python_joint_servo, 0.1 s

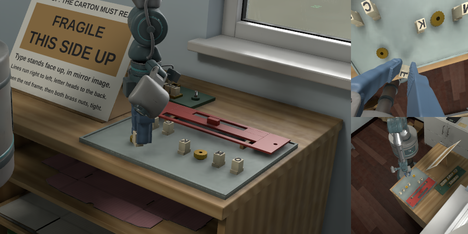R joints 26 47 125 -1 7 172, 405 -187 56, 0 0 -100, -29 -96 0, 19. Torso joints 349. Base. Camera -241 -1151 576, 56 74 -37, 81 -58 6
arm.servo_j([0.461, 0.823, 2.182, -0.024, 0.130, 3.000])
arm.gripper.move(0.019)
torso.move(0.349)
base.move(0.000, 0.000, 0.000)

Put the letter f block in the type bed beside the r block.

arm.servo_j([0.422, 0.785, 2.166, -0.036, 0.183, 2.869])
arm.gripper.move(0.014)
